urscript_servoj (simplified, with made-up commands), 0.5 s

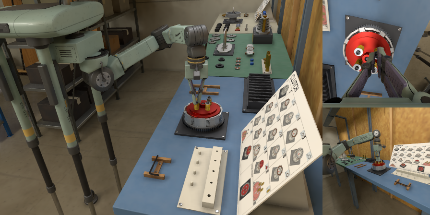R joints -54 105 73 109 70 100 20, 667 -25 133, 0 0 -100, -98 -19 0, 5. Torso joints 617. Base. Camera 834 -919 605, -29 82 -49, 95 29 -8
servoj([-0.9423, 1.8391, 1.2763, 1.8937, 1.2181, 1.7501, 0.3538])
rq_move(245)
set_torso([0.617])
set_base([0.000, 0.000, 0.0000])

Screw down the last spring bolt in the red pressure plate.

servoj([-0.9351, 1.8295, 1.2722, 1.8939, 1.2253, 1.7603, 0.9485])
rq_move(250)
set_base([0.000, 0.000, -0.0001])
